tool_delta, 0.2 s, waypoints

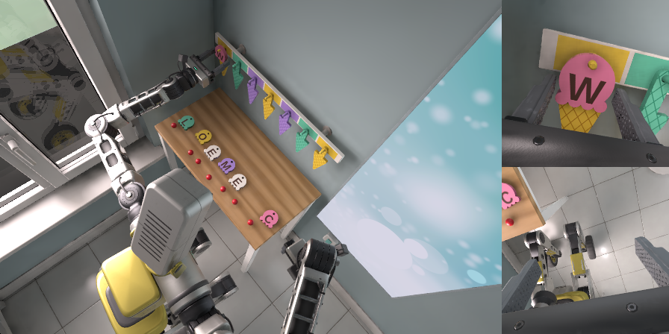R 198 891 121, 0 100 0, 54 0 -84, 110. L -41 901 865, 76 -12 64, 65 0 -76, 67. Base. Camera 1178, 7 90 43, 100 -8 0

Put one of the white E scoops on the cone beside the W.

L500501483500499500500 B500500500
